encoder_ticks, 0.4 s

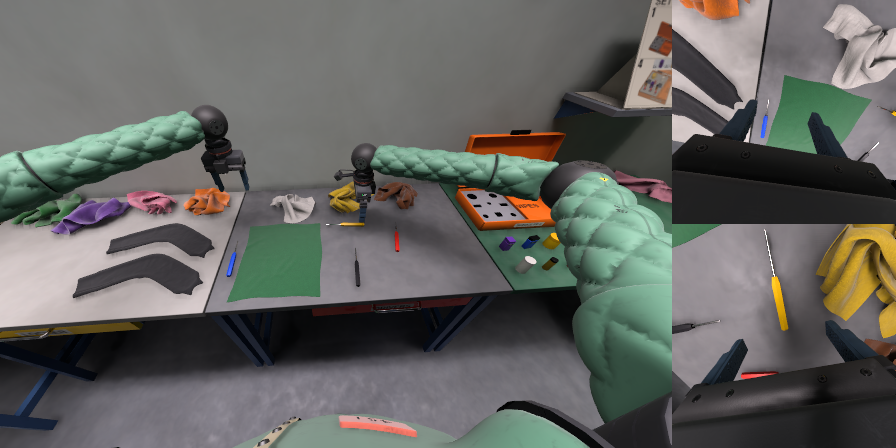R joints 80 41 -91 102 81 -84 -26, 782 -154 892, 0 0 -100, 100 -6 0, 110. L joints 85 51 -84 101 86 -92 51, 800 280 1005, 0 0 -100, 2 -100 0, 72. Torso joints 682. Base. Head -5 44. Camera 147 -6 1445, 71 -6 -70, -9 -100 0
2963,2516,1018,3203,2969,1089,1753,110,3015,2626,1088,3201,3032,1000,2631,72,682,0,0,2048,1991,2548

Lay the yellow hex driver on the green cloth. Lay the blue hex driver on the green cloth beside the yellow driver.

2965,2516,1019,3203,2971,1087,1752,110,2982,2695,1069,3317,3008,1040,2678,59,679,0,0,2048,1991,2548
